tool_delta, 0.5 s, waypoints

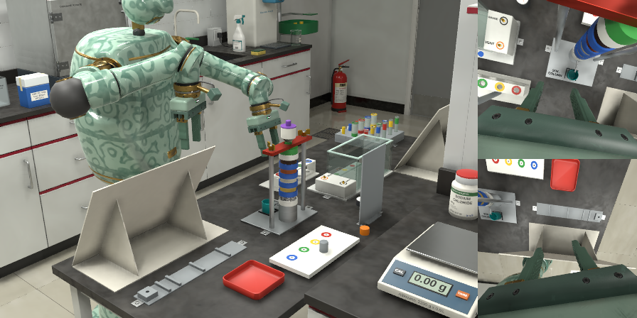R -136 454 1363, 0 100 1, -37 1 -93, 56. L 85 603 1690, 21 96 -18, -67 0 -75, 53. Base. Camera 794, -1 35 94, 100 3 0

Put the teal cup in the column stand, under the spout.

done
